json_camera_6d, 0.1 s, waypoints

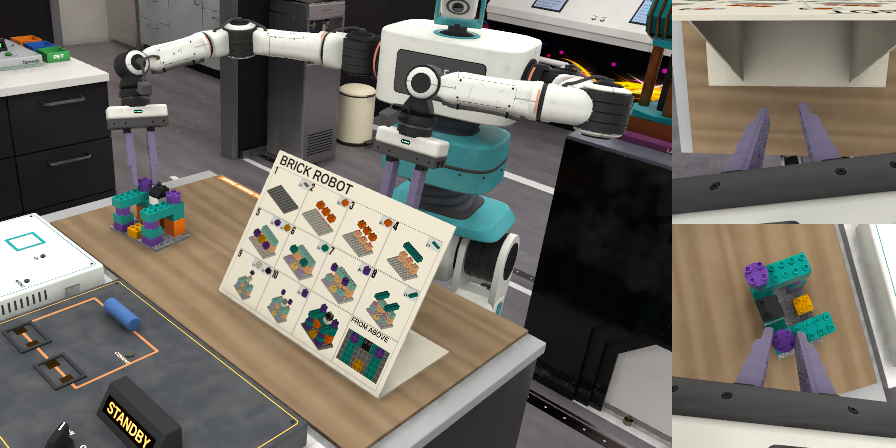R -433 -99 1571, 9 99 8, -92 12 -38, 31. L 109 -7 1299, -19 94 28, -81 -31 50, 41. Base. Camera 748, 6 -89 -44
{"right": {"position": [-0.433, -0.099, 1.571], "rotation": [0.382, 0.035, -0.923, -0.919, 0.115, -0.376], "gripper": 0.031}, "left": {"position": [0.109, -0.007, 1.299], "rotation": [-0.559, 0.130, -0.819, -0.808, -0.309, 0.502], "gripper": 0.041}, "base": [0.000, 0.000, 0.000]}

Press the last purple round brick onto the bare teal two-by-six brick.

{"right": {"position": [-0.433, -0.097, 1.572], "rotation": [0.389, 0.046, -0.920, -0.917, 0.122, -0.381], "gripper": 0.041}, "left": {"position": [0.108, -0.007, 1.298], "rotation": [-0.566, 0.130, -0.814, -0.803, -0.311, 0.508], "gripper": 0.041}, "base": [0.000, 0.000, 0.001]}
